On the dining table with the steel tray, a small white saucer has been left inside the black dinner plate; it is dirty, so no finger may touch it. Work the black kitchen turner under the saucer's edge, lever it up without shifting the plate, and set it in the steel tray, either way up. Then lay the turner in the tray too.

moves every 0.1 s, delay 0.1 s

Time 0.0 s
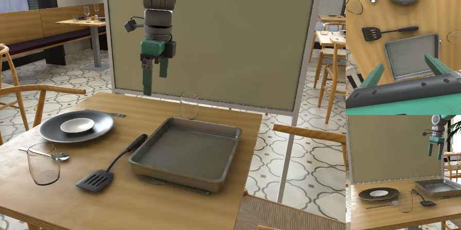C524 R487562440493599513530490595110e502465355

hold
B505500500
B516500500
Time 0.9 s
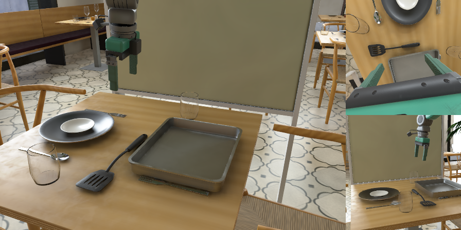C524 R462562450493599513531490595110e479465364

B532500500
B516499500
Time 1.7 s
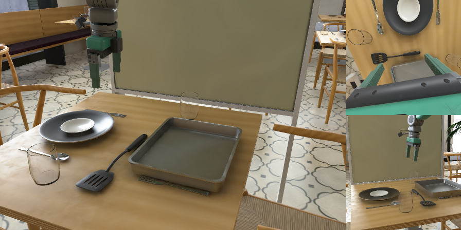C524 R451562454493599513531490595110e465465369

R500503498498493502460
R501506495497486504460
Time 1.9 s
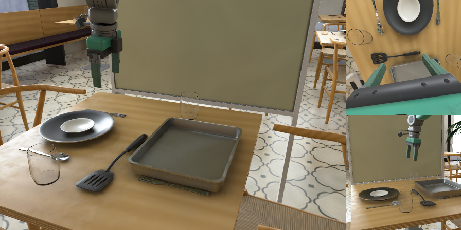C524 R451562454493599513529490595087e466465369

R502508494496482506469
R502509493496481506500
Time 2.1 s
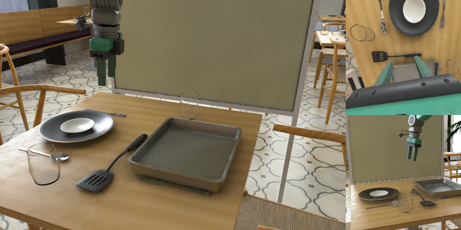C524 R451563453488599509518493598047e465466370

R502508494496481506500
R502508493496481506500
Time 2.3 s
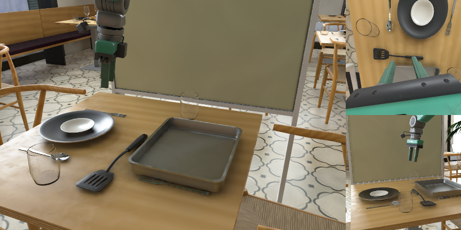C524 R452565451483598504505497600045e465467372

R503508494496481506500
R502508493495481505500e500507514
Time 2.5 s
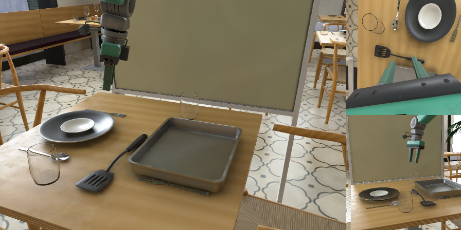C524 R452567450478598499492499600045e465468374

R502508493495481505500e500507515
R502508493496481506500e501509513
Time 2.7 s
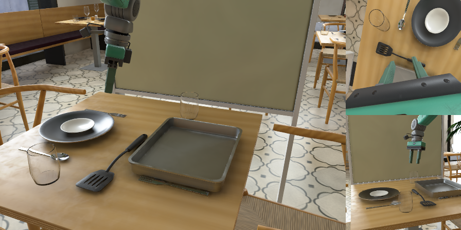C524 R453568449476597492478502598045e465470376

R503508493496481506500e501509515
R503508493496481506500e502510514
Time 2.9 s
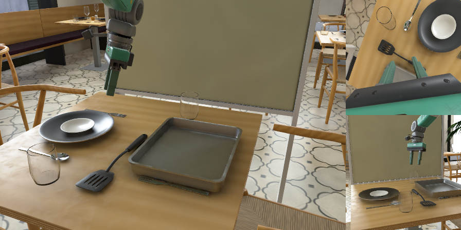C524 R453570447473595486465503594045e466472379

R503508494495481506500
R503508493495481506500
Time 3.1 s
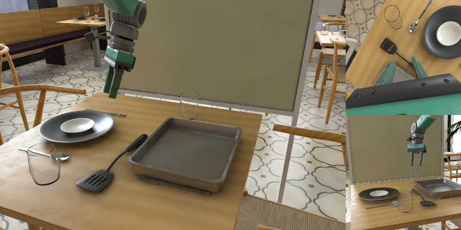C524 R454572446471594480452504588045e466474381

R504507494496482506500
R504507493496482505500
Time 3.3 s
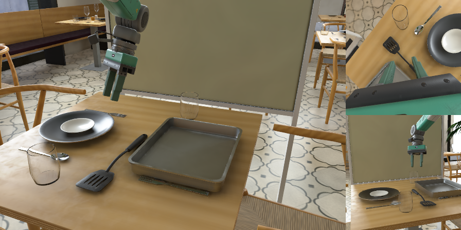C524 R454573444471592473441505580045e467477384

R504507493496481505500
R504508493496481506500
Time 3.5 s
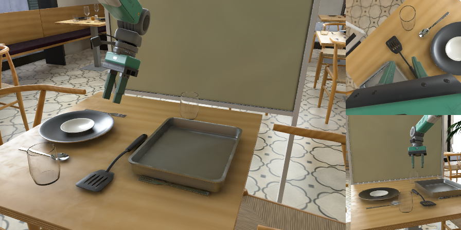C524 R455575443471590466431505572045e467479386

R504508493495481506500
R504508493495481506500e505511514
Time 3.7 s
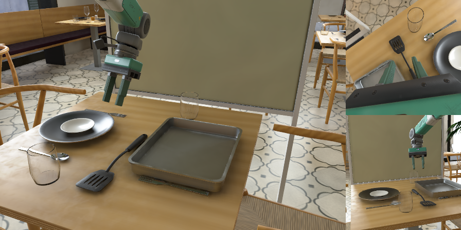C524 R456576441472587460421503562045e468482389

R504507494496482505500e504509512
R503506494497485505500
